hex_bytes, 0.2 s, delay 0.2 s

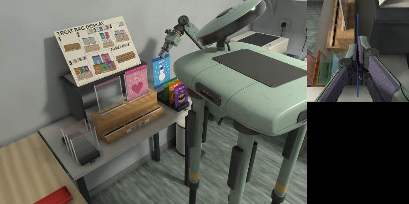R 24 556 1438, -59 65 -48, -64 -1 77, 1. Base. Camera 862, -3 53 85, 100 6 0

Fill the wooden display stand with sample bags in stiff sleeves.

A00707761800800800FFF800800800
